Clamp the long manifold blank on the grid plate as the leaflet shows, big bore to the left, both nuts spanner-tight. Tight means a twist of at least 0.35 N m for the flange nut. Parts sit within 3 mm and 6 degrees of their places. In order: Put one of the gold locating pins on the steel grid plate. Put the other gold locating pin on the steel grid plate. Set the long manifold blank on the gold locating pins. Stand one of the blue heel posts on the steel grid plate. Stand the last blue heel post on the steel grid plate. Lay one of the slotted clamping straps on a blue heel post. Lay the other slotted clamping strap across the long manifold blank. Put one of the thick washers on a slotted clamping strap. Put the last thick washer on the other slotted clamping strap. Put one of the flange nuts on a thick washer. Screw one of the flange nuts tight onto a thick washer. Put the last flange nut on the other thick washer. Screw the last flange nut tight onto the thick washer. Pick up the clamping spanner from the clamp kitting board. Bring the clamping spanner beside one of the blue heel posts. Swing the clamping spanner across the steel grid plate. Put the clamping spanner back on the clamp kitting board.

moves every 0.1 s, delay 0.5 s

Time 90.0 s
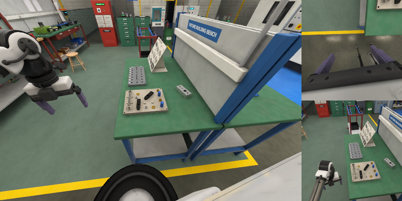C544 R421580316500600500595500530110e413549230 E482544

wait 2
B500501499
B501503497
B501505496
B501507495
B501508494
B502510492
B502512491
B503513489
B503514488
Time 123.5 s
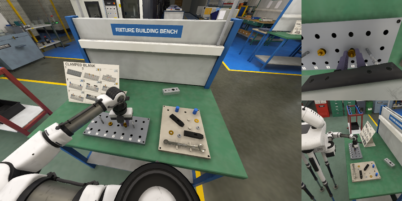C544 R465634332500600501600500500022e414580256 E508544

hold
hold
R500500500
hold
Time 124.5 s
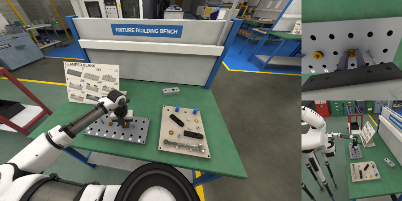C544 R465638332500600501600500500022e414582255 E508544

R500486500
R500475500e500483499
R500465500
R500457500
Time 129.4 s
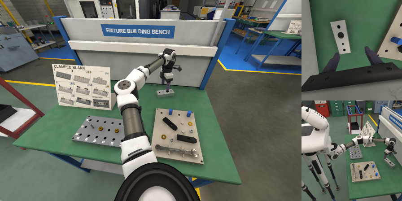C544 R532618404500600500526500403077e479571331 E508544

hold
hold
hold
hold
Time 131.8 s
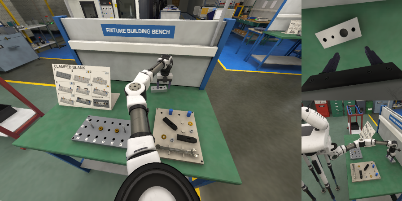C544 R530628413501600501600499508077e486576333 E508544

R495500504500455500500
R496501504500457500500e503497500
R496500504500462500500e504498501
R497499503500471500500e504499502
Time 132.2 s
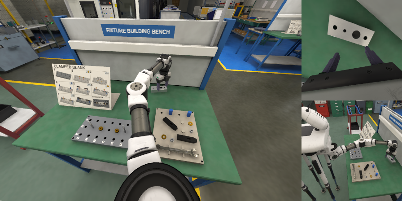C544 R528628415500600501575499567077e488575334 E508544

R498501502500481500500
R499501501500491500500
hold
hold
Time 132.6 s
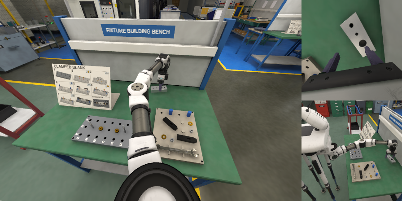C544 R526628417500600501521499598077e489576334 E508544

R496499503
R492500507
R491500509
R492500508
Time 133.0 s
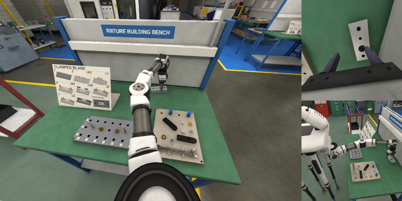C544 R525629418500600501491499600077e490576334 E508544

hold
hold
R500500500
hold
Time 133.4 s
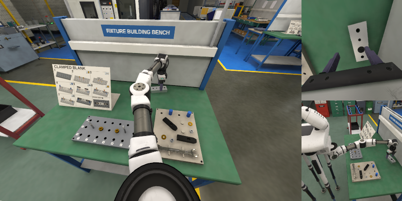C544 R523629419500600501491500600077e491576334 E508544

R499500500500500500523
R500500500
hold
hold
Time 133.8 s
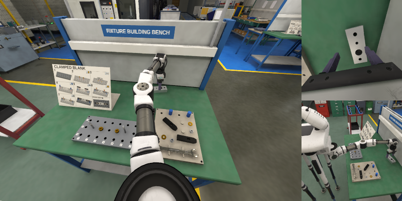C544 R521629421500600500491500600077e495576335 E508544

hold
hold
R500501501
R501506502
R502512502
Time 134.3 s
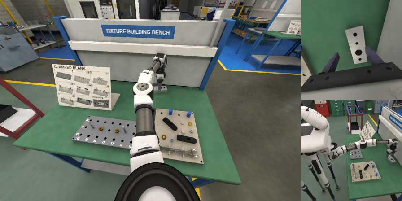C544 R521629421500600500491500600087e494576335 E508544

R503518503
R502521504
R502522503
R501520501
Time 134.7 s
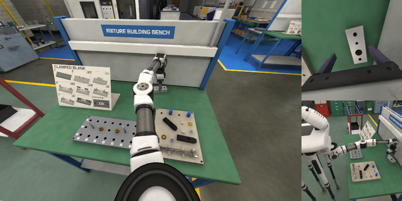C544 R521629421500600500491500600100e495576335 E508544

R500516500
R500511500
R500505500
hold
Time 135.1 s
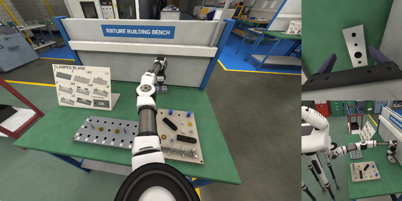C544 R522636423500600500491500600100e498580335 E508544

hold
R500500500500500500460
R500500500500500500460
R500500500500500500460
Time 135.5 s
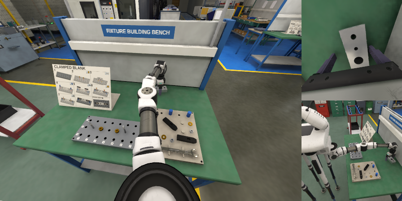C544 R522642423500600500491500600100e499583335 E508544

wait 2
R500500500500500500460
R501500499500500500460
R501500499500500500460
R500500500500500500490
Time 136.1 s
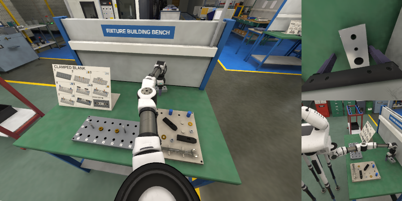C544 R522643423500600501491499600100e499583335 E508544

R500500500500500500490
R500500500500500500490
hold
hold
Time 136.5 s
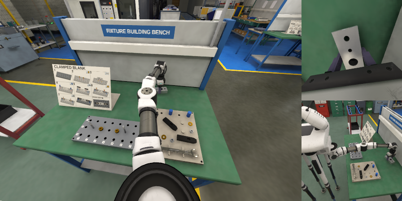C544 R522643423500600501491499600056e498583335 E508544

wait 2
R500493500
R500485499500502500500
R499473494500509500500
R498464486501518500500e466479495
R496455477500528500500
R494452471500535500500
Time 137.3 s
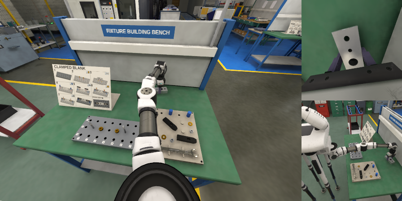C544 R522643423500600501491499600056e498583335 E508544

R490453467500541499500
R484460463500543499500e453481483
R475472459499543500500e450487478
R468483457499542500500e447493472
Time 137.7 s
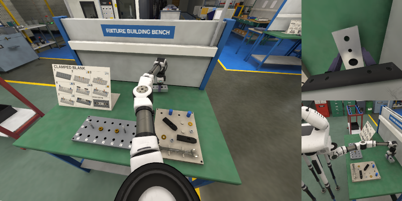C544 R522634420500600501503499600056e491579334 E508544

R463493457499541500500e448500470
R462496458499540500500e451502467
R461497458499539500500e455504466
R461498458500539500500e457506463
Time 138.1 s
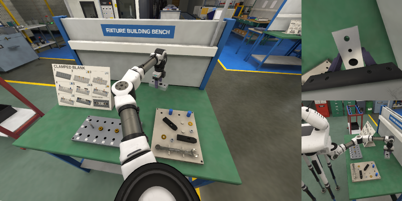C544 R518617407501600502555498584056e472570328 E508544

R461498458500539500500e461505462
R461498458500539500500e464505460
R461498458499539500500e466497455
R461498458499539500500e469492452
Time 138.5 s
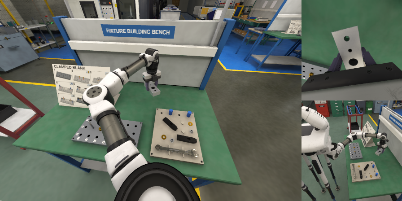C544 R504613390500600501592499539056e451569317 E508544

R460498458500539501500e472497451
R460498458500539500500e474505449
R460498458500539500500e478499447
R461498458500539500500e482492444
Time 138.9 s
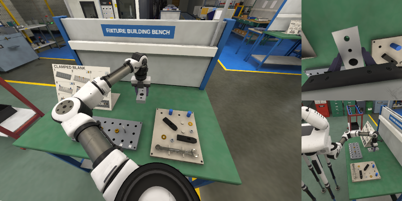C544 R487613373500600501599500485056e434571301 E508544

R461498458500539501500e485497444
R461499458499538501500e488504445
R461500459499539500500e493497445
R463502461500538500500e496500446
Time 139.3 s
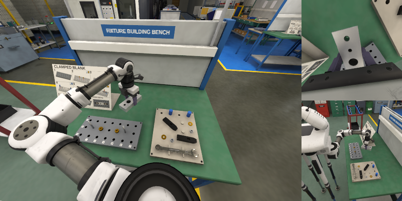C544 R471613357500600501576501436056e422571281 E508544

R471508469500530500500e498508459
R481515480500520500500e499513473
R490523490499510500500
R495525495500504500500
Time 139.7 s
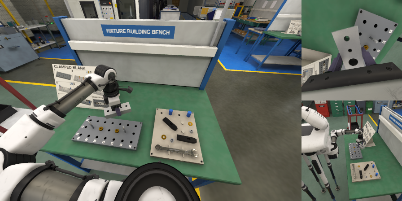C544 R455613340499600501531501405056e416571259 E508544

R499523498500501500500
R499517499
R500508500
R500501500
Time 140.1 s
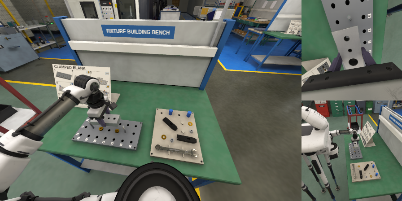C544 R443617327500600501488501401056e414573241 E508544

hold
hold
R500501499
R500504499
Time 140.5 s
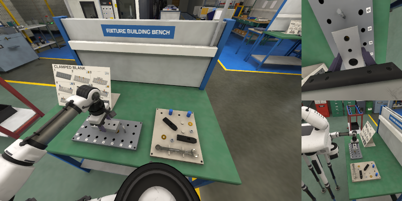C544 R441627326500600501485501401056e414579239 E508544

R500505499
R500504500
R500504500
R500505500
R500505500e500500500
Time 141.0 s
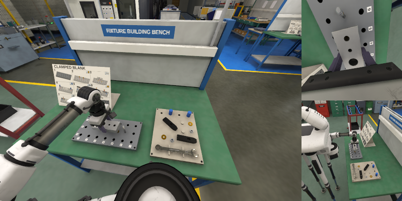C544 R441628325500600501485501401056e414580239 E508544

R500504500e500499500
R500503499
R500502499
hold
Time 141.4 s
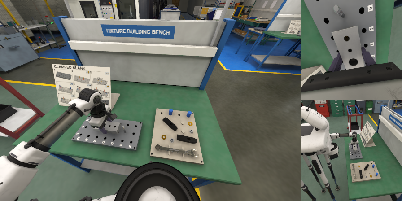C544 R441631325500600501485501401056e414581239 E508544

hold
hold
R500500500500499500514
hold
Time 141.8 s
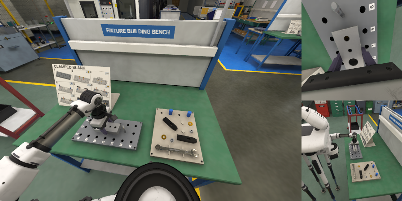C544 R441633325500600501485501401056e414582238 E508544

R500500500500500500500
hold
R500499500
R501494500
R501488500
R500479500
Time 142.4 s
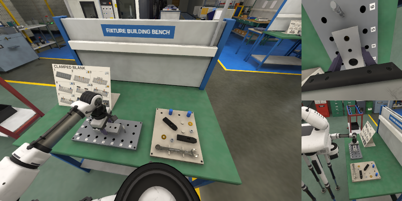C544 R441634325500600501486501401058e414582239 E508544

R499472500
R500465500e501479503
R500463500e501478502
R500470500e501483501
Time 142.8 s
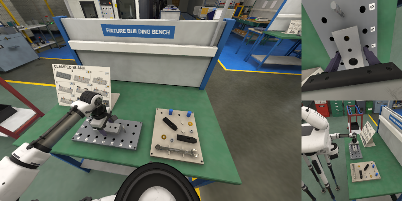C544 R441633325500600501485501401070e414582239 E508544

R500481500
R500491500
hold
hold
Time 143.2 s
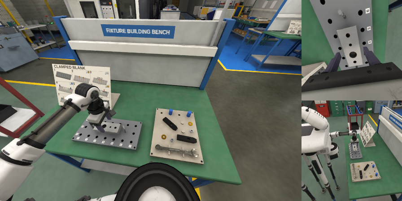C544 R441622325500600501485501401070e414576239 E508544

hold
B495500500
B483500499
B467501499
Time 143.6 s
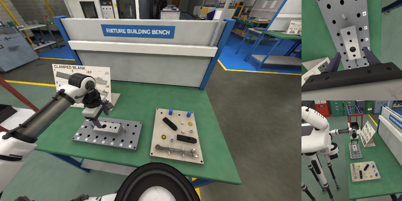C544 R441613325500600501485501401070e415571240 E508544

B454501498
B451501498
B457500498
B472500499
hold
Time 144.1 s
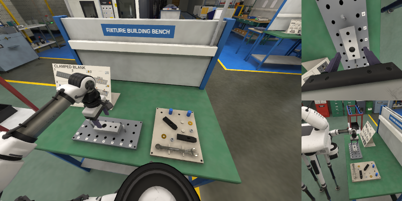C544 R441613325500600500485500401070e414571239 E508544

hold
hold
hold
hold
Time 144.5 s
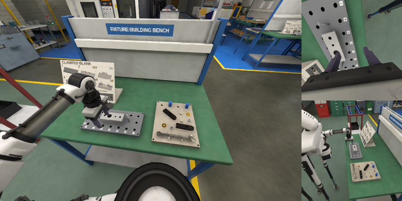C544 R441613326500600501485501401070e415572240 E508544

hold
hold
R506500504500504500469
R515500508500510500500
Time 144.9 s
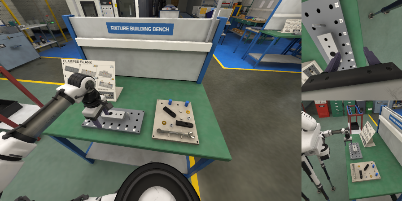C544 R441613325500600501485501401070e414571239 E508544

R528501516500519500500
R539501522500526500500e501498537
R547501526500531500500
R550501527500533500500
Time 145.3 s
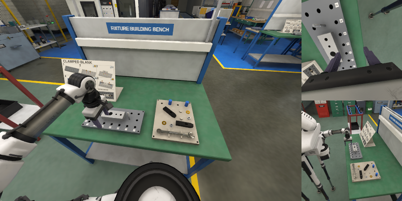C544 R441613325500600501485501401070e415571240 E508544

R550502528500534500500e510501554
R550501529500534500500e513498553
R550501529500533500500e517500554
R551501529500533499500e521501554
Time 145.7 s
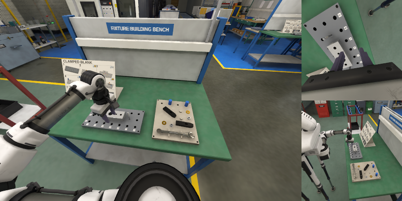C544 R451613331500600501462501407039e415572250 E508544

R551501529500534499500e524501552
R551500529501534499500e527499549
R551500529501533500500
R550501529501533500500
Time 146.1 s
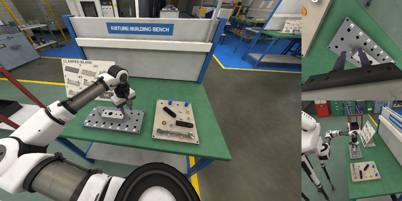C544 R472614342499600500424500435039e418571271 E508544

R550501529500534500500
R550501529500534499500e539501541
R551501528500533499500e542498538
R550502528501533500500e543498534
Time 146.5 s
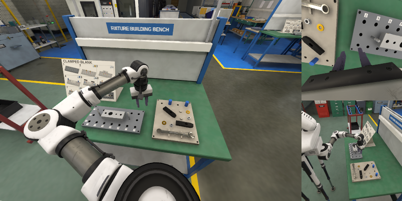C544 R493614354500600500402500478039e428571293 E508544

R548505527501534500500e544502531
R544509525501533500500e541505526
R533518519501523499500e530510518
R520525512501512499500e517512510
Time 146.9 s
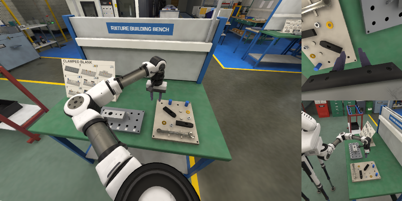C544 R514614366500600500403500526039e444572311 E508544

R508526505
R502520502
R500512500
R500504500500500500500
